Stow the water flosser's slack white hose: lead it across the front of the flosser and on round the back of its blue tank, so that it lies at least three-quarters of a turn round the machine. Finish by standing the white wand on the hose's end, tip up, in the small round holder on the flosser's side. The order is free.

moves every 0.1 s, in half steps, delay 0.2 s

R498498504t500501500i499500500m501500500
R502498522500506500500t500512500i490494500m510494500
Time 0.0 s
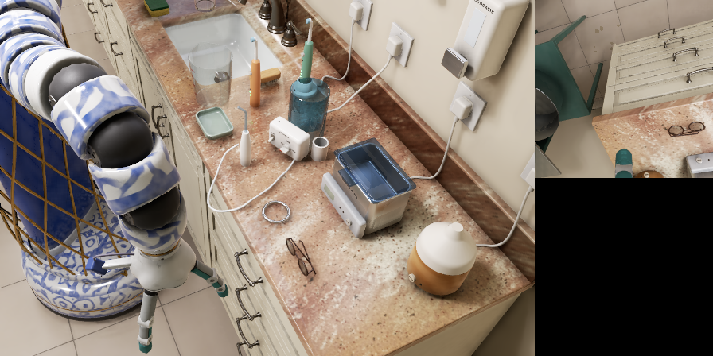C548 R465684351500600500534500594142t500418647i571541647m429541647e422616401

R508498552500516500500e475508514
R514498581500526500500t500510499i491495499m509495499e457516515
R517498605500532500500t500507499i491495499m509495499e453522509
R518500619500536500500t500506500i490495500m510495500e453522511
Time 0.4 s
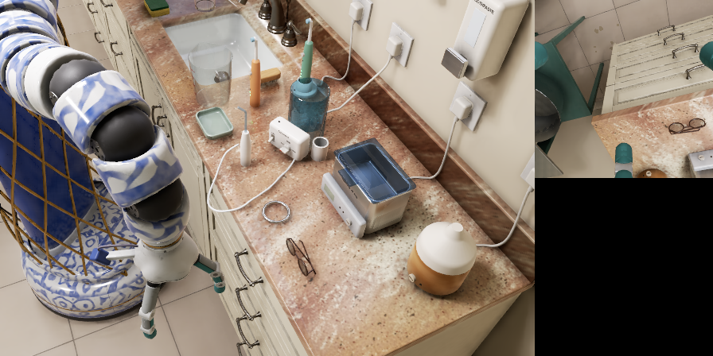C548 R467684358500600500541500591123t500430647i560535647m440535647e418617403

R521500629502540500500t500505500i490494500m510494500e465516514
R523500635502542498500t500506500i489494500m511494500e475514520
R523500633502542498500t500507500i490494500m510494500
R523500631502542498500t500508500i496497500m504497500
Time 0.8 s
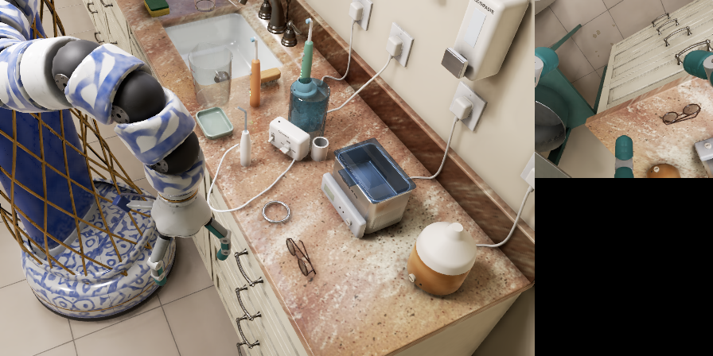C548 R470685379500600499561501579099t500438646i548528647m452528647e410620406

R521500631504542500500t500509500i497498500m503498500
R523500635504542500500t500509500
R525498635502544500500t500502500i491495499m509495499
R525498637502544500500t500502500i499500500m501500500e525510538
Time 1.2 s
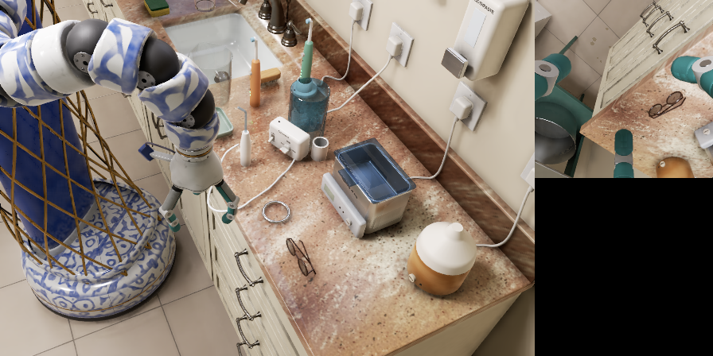C548 R474685402500600499579501561083t500449646i543524647m457524647e410622411

R526498639502544500500t500502500e531506542
R526498639502544498500e535504544
R527498636502544498500
R525498637502542500500i501500500m499500500
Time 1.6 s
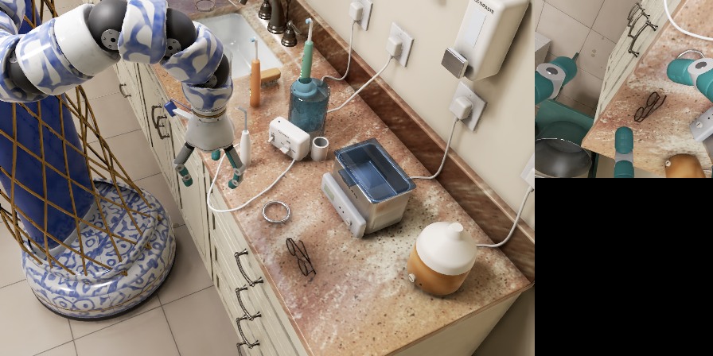C548 R478685426500600499592501538079t500451647i541524647m459524647e415623418

R525500637502542500500
R523502637502544500500
R523500637502544500500e548496563
R524500639502544500500
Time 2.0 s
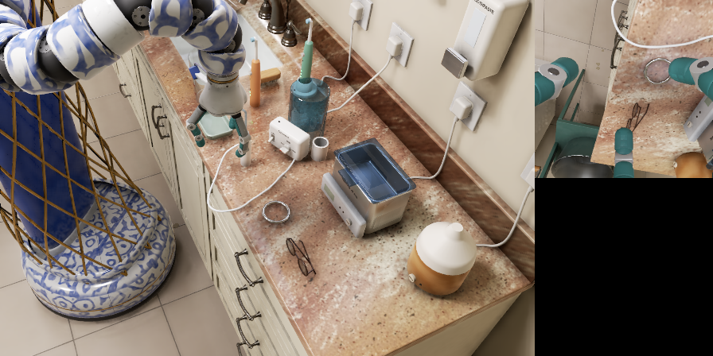C548 R483686449500600499599500513080t500452647i541524647m459524647e423624427

R523500637500542500500
R523500633500542500500
R520500621500538498500e547496573
R517500605500534498500e540496561
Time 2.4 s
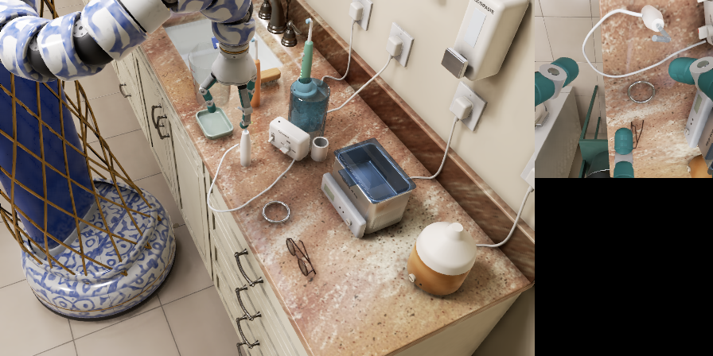C548 R487686473499600499599501486080t500452647i542524647m458524647e433624440

R511500569500522498500e527498542
R504500536
hold
hold
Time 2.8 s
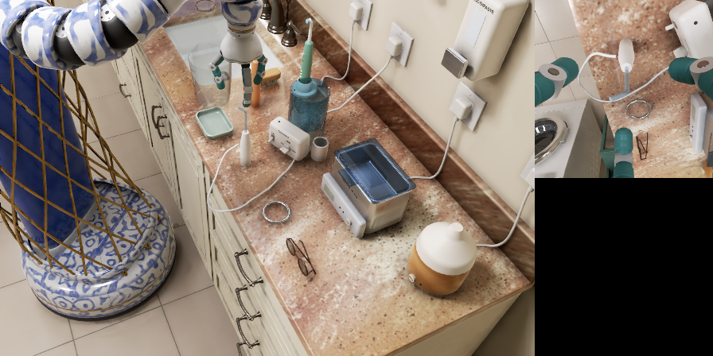C548 R490686487500600499596500471080t500452647i542524647m458524647e438623449

R498498502
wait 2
R498498502
R496496504
hold
R498498504
hold
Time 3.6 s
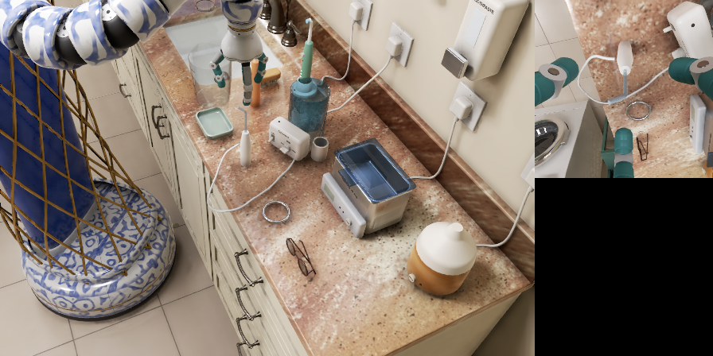C548 R490686487500600499596500471080t500452647i542524647m458524647e438623449

hold
R501518480502492500500t500511500i491495500m509495500e491520493
R503542462502486502500t500512500i490494500m510494500e481542487
R505568458500480502500t500511500i490494500m510494500e478560494
R506584470500478500500t500507499i491495498m509495498
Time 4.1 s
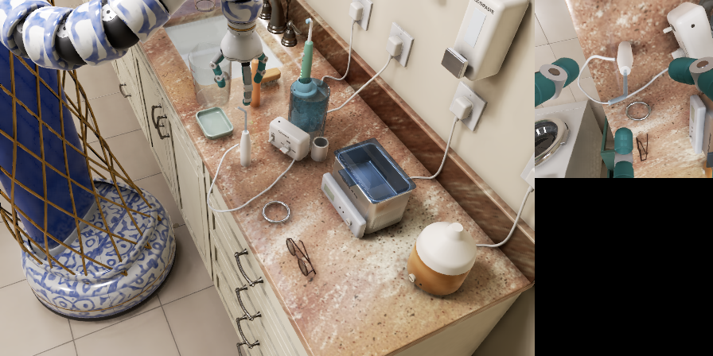C548 R490688486500600500596500474070t500458647i538522647m462522647e437626447

R507590487500482500500t500502500i497499500m503499500
R508586497t500508498i490495497m510495497
R506576504t500499501i501501501m499501501
R502562502498498498500t500498501
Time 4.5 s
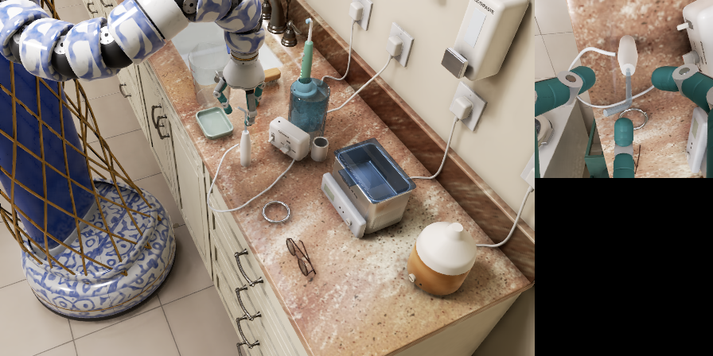C548 R491702480499600501599501485051t500466646i529517646m471517646e435637449

R498538504
R500514504t500499500
R500502504500500498500i501500500m499500500
hold
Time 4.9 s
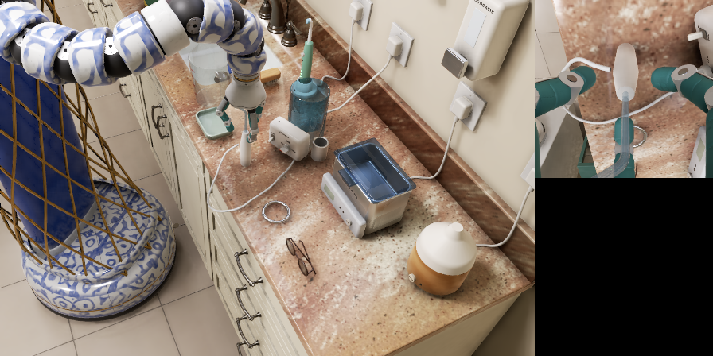C548 R492713480499600500599501486052t500466647i529517647m471517647e434641451

R500498502
hold
hold
hold
R500496504
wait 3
